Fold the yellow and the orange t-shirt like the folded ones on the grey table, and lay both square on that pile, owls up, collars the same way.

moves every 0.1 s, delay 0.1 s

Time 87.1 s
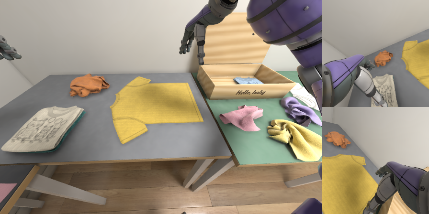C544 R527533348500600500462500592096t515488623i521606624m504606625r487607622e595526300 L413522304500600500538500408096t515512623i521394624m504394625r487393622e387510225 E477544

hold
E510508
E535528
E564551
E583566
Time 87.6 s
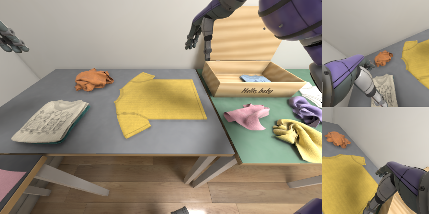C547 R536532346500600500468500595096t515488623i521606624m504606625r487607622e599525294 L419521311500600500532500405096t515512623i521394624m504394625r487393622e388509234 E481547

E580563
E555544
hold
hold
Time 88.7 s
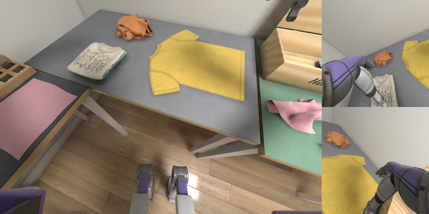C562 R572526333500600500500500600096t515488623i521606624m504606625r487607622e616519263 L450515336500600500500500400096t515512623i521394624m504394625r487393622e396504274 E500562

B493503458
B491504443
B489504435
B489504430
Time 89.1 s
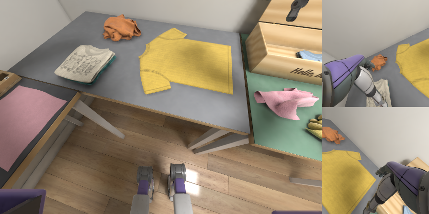C562 R572526333500600500500500600096t515488623i521606624m504606625r487607622e616519263 L450515336500600500500500400096t515512623i521394624m504394625r487393622e396503274 E500562

B489504432
B490504440
B492503452
B495502468
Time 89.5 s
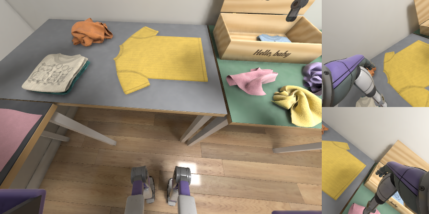C562 R572526333500600500500500600096t515488623i521606624m504606625r487607622e616519263 L450515336500600500500500400096t515512623i521394624m504394625r487393622e396503274 E500562

B498500487
hold
hold
hold
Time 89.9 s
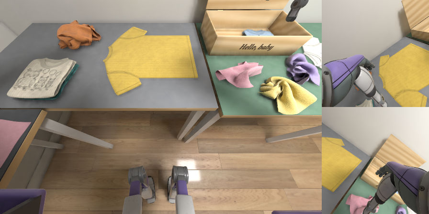C562 R572526333500600500500500600096t515488623i521606624m504606625r487607622e616519263 L450515336500600500500500400096t515512623i521394624m504394625r487393622e396503274 E500562

hold
hold
R496503501500499500500t500505501i500495501m500494500r500495500 L501505498t500495501i500505501m500506500r500506500
R492507501500498500500t500511501i500489501m500489500r500489500 L503509496t500489501i500511501m500511500r500511500
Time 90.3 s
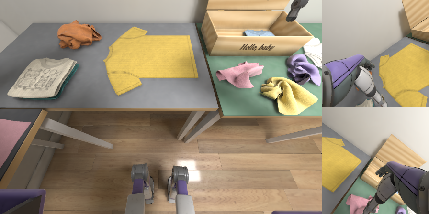C562 R572526333500600500500500600096t515488623i521605624m504606625r487606622e616519263 L450515336500600500500500400096t515512623i521395624m504394625r487393622e396504274 E500562

R489510501500498500500t500511501i500488501m500488500r500488500 L504513495500501500500t500488501i500512501m500512500r500512500
R487511501500497500500t500512500i500488500m500488500r500488500 L505515495t500487500i500512500m500512500r500512500
R485513502500497500500t500512500i500489500m500488500r500488500 L505518494500501500500t500488500i500511500m500512500r500512500
R485514502500497500500t500512500i500489500m500488500r500488500 L505519493500501500500t500488500i500511500m500512500r500512500
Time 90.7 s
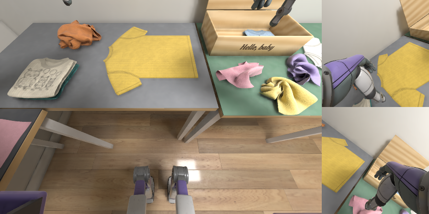C562 R567530334500600500496500600071t515503624i521589626m504590625r488591622e615520265 L452521334500600500499500400071t515496624i521411626m504410625r488410622e394506273 E500562

R484516502500496500500t500512500i500489500m500488500r500488500 L505522492500502500500t500488500i500511500m500512500r500512500
R483517502500496500500t500511500i500488500m500488500r500488500 L506523492t500489500i500511500m500512500r500512500
R482518502500496500500t500510500i500489500m500489500r500489500 L507524492t500498500i500502500m500501500r500505500
R481520502500495500500t500508500i500494500m500495500r500495500 L506526492500501500500t501488498i500507499m500504499r500504500
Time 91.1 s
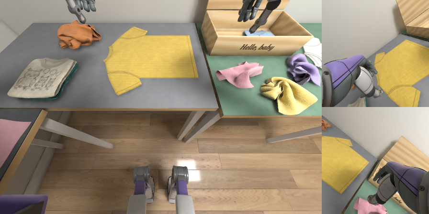C562 R560537335500600500491500600041t515518624i521574626m504574625r488575622e614523267 L454530331500600500497500400042t515482624i521425626m504425625r488425622e392510272 E500562

R482522502500495500500t500503500i500497500m500497500r500497500 L506527491500502500500t500498500i500503500m500503500
R483522502500495501500t500499500m500499500 L506527491t500498500i500503500m500502500e495508495
R483523502500495501500t500503499i500496499m500497499 L506528491499502500500t500489498i500508499m500505500e495508495
R484523502500495500500t500502500i500499500m500499500 L505528491t499501500i500499500m500501500e495509495
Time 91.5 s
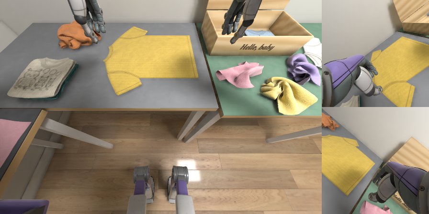C562 R553546335500600500484500599032t515522624i521569626m504570625r488570622e612527269 L457541327500600500495500400035t516478624i521428625m504427625r488427622e390514270 E500562

R484523502500495500500i500501500 L505529491500502500500i500498500
R485524502500495500500 L504529491
R486525501500495500500 L504529492500502500500i500499500
R487524501500496500500 L504528492
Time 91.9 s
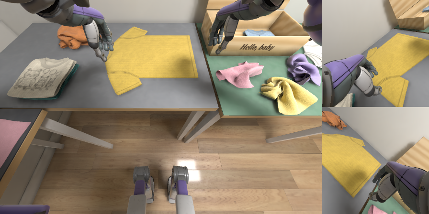C562 R546556336500600500477500597030t515524624i521569625m504569625r488570622e610531271 L458553324500600500493500400035t514478624i521428625m504428625r488427622e389518268 E500562

R488524501500497500500 L504528492
R489524502 L503527492
R490523501 L503525493
R491523501 L503525494
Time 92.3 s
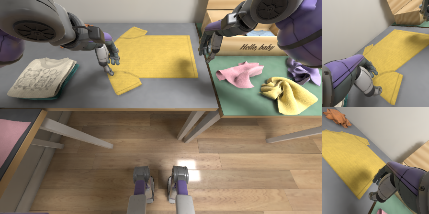C562 R541565337500600500473500596030t515524624i521569625m504569625r488570622e609535272 L460564320500600500492500400036t514479624i521428625m504428625r488427622e388523267 E500562

R492522501 L502524494
R493520501 L501522495e498507497
R494518501 L502519495e498505498
R495517500 L502517496e499505499
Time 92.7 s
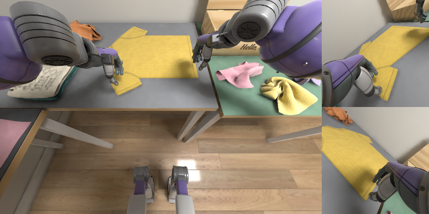C562 R538574337500600500473500596030t515524624i521569625m504569625r488570622e607540272 L461574318500600500492500400036t514479624i521428625m504428625r488427622e388528266 E500562

R496515500 L501516496
R497512500 L501512497
R498507500 L501507498
hold
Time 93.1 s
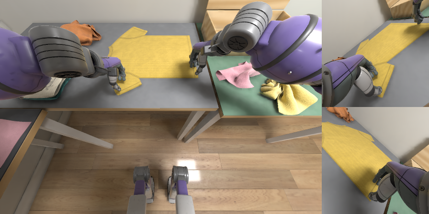C562 R537580337500600500473500596030t515524624i521569625m504569625r488570622e606543272 L461580317500600500492500400036t514479624i521428625m504428625r488427622e388530266 E500562

R500500500
hold
L500501500
R500502500 L500503500
R500505501 L500505501
R500507501 L500506501
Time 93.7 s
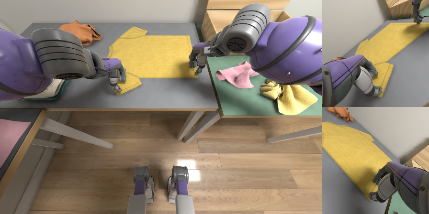C562 R537580337500600500473500596030t515524624i521569625m504569625r488570622e606543272 L461581317500600500492500400036t514479624i521428625m504428625r488427622e388530266 E500562

R501508501 L500508501
R501508500 L500509501
R501509501 L500509502
R500508501 L500507502
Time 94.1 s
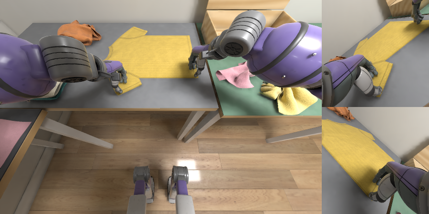C562 R537584337500600500473500596030t515524624i521569625m504569625r488570622e606544272 L461584317500600500492500400036t514479624i521428625m504428625r488427622e388532266 E500562

R500506501 L500506501
hold
Lt501499500i500499500
Rm500501500 Lm500499500
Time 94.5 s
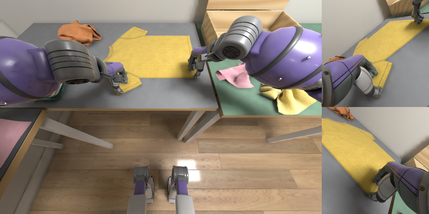C562 R537585338500600501473499596029t515524625i521569625m504568625r488570622e606545272 L462585318500600500492500400036t514479624i521429625m504428625r488427622e388533267 E500562

hold
Rt500503500i500498501m500498501r500497500 Lt501497501i500501501m500502501r500503500
R500503501t500505500i500496500m500496500r500495500 L500503502t501496500i500504500m500504500r500505500
R500502502t500506500i500495500m500495500r500495500 L500502503t501495500i500504500m500504500r500505500
R499502503t500505500i500494500m500495500r500495500 L500502504t501494500i500505500m500505500r500505500
R499502503t500505500i500495500m500495500r500495500 L500502503i500504500m500504500r500505500
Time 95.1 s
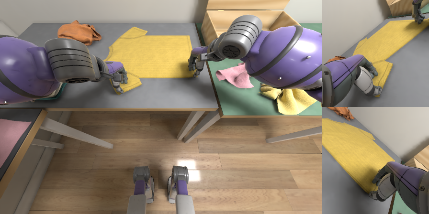C562 R537585338500600501473499596022t515528625i521566625m504565625r488566622e606545272 L462585318500600500492500400031t514478624i521432625m504432625r488432622e388533267 E500562

R500502502t500505500i500494500m500495500r500495500 L500502503t500495500i500505500m500504500r500505500
R500503502t500505500i500494500m500495500r500495500 L500502503t500494500i500505500m500505500r500505500
R499503503t500505500i500494500m500495500r500494500 L500502504t500494500i500505500r500505500
R499503503t500505500i500493500m500495500r500494500 L500503504t500494500i500505500m500505500r500505500
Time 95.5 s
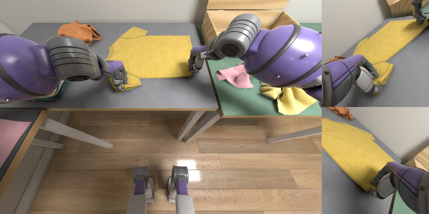C562 R536585340500600501473499596008t515535625i521558626m504558625r488558622e605545273 L462585320500600500492500400019t515472625i521438625m504438625r488439622e389533268 E500562

R500503502t500505500i500493500m500495500r500494500 L500503503t500494500i500505500m500505500r500505500
R500503502t500506500i500493499m500495500r500494500 L500503503t500493499i500505500m500505500r500505500
Rt499508499i500493498m500494500r500494500 L500503504t501493499i500506500m500505500r500505500
Rt500505499m500494499 L500503504t501494500i500506500m500505500r500505500
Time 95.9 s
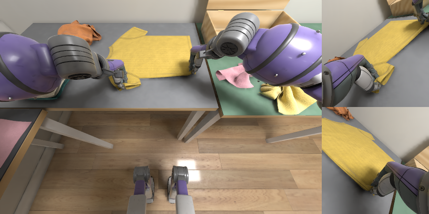C562 R536585341500600500473500596001t515537626i521553626m504553626r487552622e604545274 L462585321500600500492500400008t514467625i521443626m504443625r488445622e389533268 E500562

R500503500t500507498i500496499m500498499r500497499 Lt500495500i500506500m500505500r500506500
Rt501519493i499489496m500495497 Lt500495500i500506499m500505500r500505500
Rt503531487i498483492m501492495 L500503500m500505500
Rt504538481i497479490m501489494 Lt501490497i500506498m500502499
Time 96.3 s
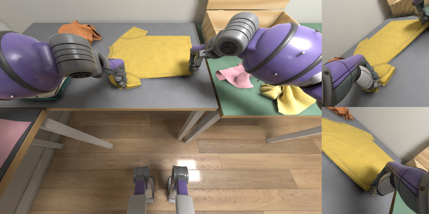C562 R536585341500600500473500596000t515537626i522551626m504552626r487547621e604545274 L462585322500600500492500400000t515463625i521449626m504449626r487451622e389533268 E500562

Lt502477492i498513495m500505497
Rm501491495 Lt504466485i497520491m501509495
Lt505463482i498522489m501510494
Rt504536482
hold
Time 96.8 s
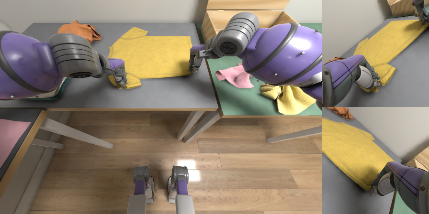C562 R536585341500600500473500596000t515539625i521551626m504550625r487547621e604545274 L462585322500600500492500400000t514462625i521450626m504450626r488453622e389533268 E500562

hold
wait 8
R500500501500501500500 L500498502
R500497502 L500493504
R501494504500501500500 L500487507
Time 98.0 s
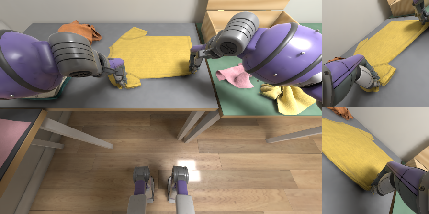C562 R536585341500600500474500597000t515540625i521551626m504551625r487547621e604545274 L462584322500600500492500400000t514461625i521449626m504450626r488453622e389533268 E500562

R501491505500502500500 L500483508
R501490505500502500500 L500481510e501489504
R501490506500502500500 L500481511
R501490507500502500500 L500481513
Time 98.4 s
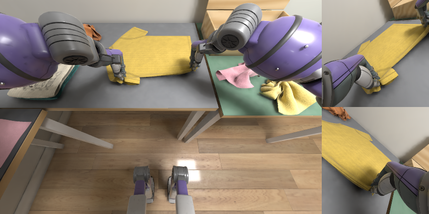C562 R536581343500600500476500597000t515540625i521551626m504551625r487547621e603544275 L462577326500600500492500400000t514461625i521449626m504450626r488453622e390530270 E500562

R500490508499503500500 L500482515
R501491509498503500500 L500484518499499500500
R501492510497503499500 L500485520499497500500
R501493510496502499500 L500486521498497500500
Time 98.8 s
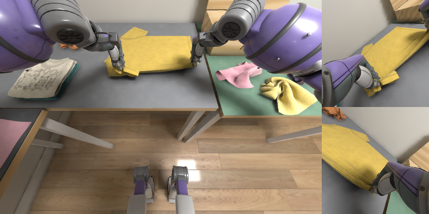C562 R537577346500600498480502598000t515540625i521551626m504551625r487547621e601542278 L462570332500600499493499400000t514461625i521449626m504450626r488453622e392527273 E500562

R501494510495502499500 L500487521498497500500
R501494510495502499500 L500489522499497500500
R501495510496502499500 L500491522499497500500e509493510
R501496509497502499500 L500493521499498500500
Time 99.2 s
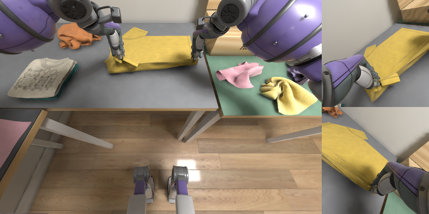C562 R537575350501600491483509598000t515540625i521552626m504551625r487547621e597540282 L462565341500600497497497400000t514461625i521449626m504450626r488453622e396525278 E500562

R501497508497502499500 L500494519499498500500
R500497507 L500496517
R500498506498501500500 L500497514500498500500
L500499508500499500500
